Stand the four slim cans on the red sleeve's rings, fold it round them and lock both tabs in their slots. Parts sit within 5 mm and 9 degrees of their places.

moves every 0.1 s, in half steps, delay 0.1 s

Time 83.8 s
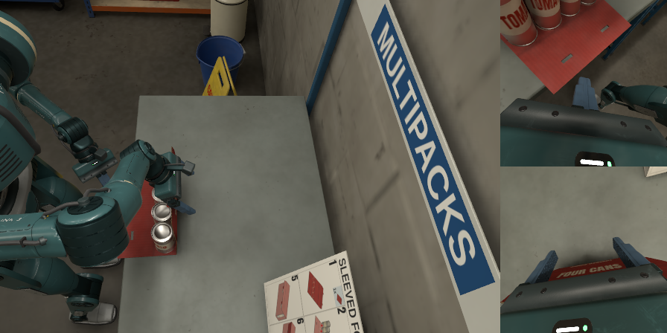C559 R482730365550587506512500401104e456637301 L423762376545574450425500433000e339719449

L510542503
L511534501
L514520502
L520508503
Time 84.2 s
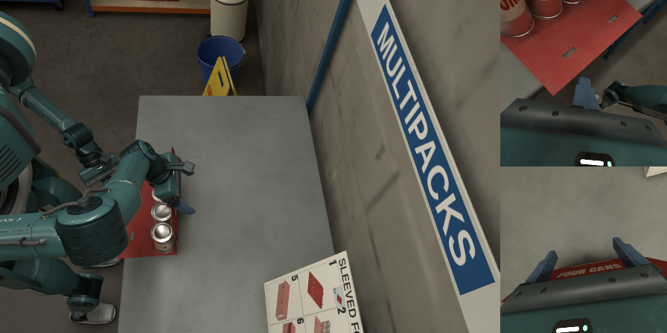C559 R482730365550587506512500401104e456637301 L425770377545574450425500433000e341720449

L517494502
L508482501
L506472501499500498500
L506468501498500497500
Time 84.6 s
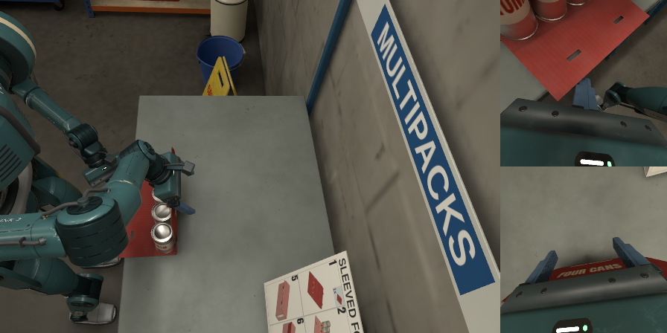C559 R482730365550587506512500401104e456637301 L428770377545574450425500433000e343721449

L506464501494502495500
L507462499489504493500
L514460502487504490500
L517458502485504487500
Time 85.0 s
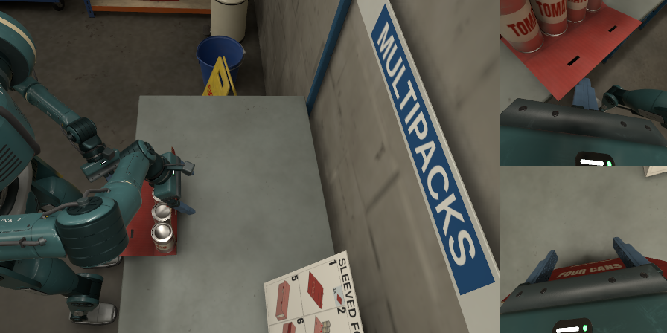C559 R482730365550587506512500401104e456637301 L429764377546572447425500434000e343720452

L521460501482506483500
L523464500479506483500
L527468502478504482500
R497500500 L530470502477504483500
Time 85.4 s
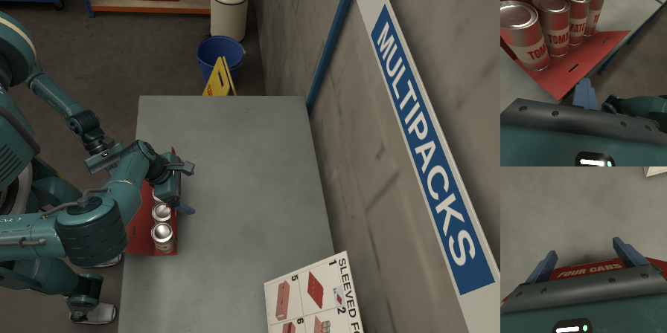C559 R482730365550587506512500401104e456637301 L433755377551558436422500438000e347716459

R489500499 L534474504477504483500
R480500497 L537476502477504483500
R478500497 L535482503481504485500
R480502497 L531486501483502488500
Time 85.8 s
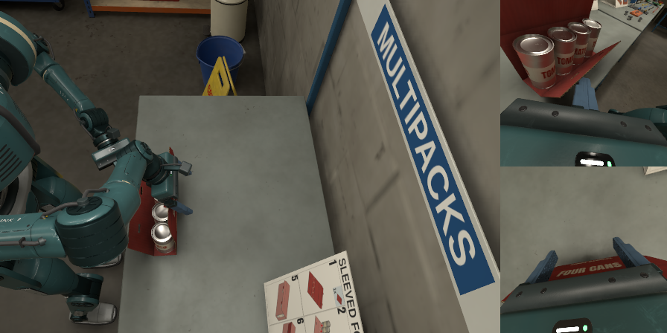C559 R480730365550587506512500401104e456636301 L440749378554539426419500441000e357711469

R482502499 L531492504485502491500
R478502497 L532498506485502491500e609448537
R475502497 L534502511487502490500e590460519
R472502496e498494507 L525502506488502491500e558478506
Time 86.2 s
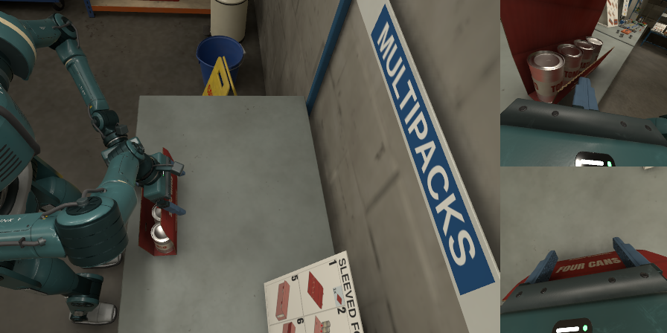C559 R476730364550587506512500401104e456636301 L447746378556526421418500442000e378701479

R470500498 L521500504491500495500
R470500498 L513500500
R473500498 L508500501
R476504498
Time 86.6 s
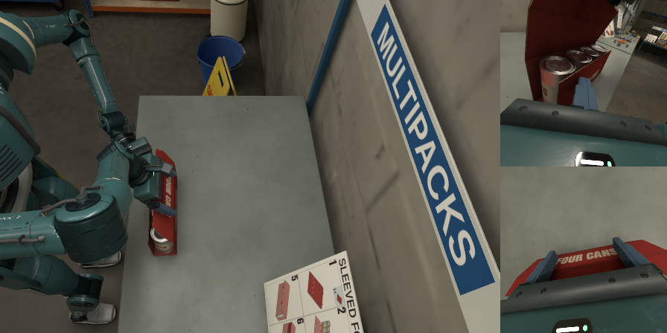C559 R470730364550586506512500401104e456636302 L451746379556517419418500443000e386698479

R478508497
R480514497
R480518497
R483520498
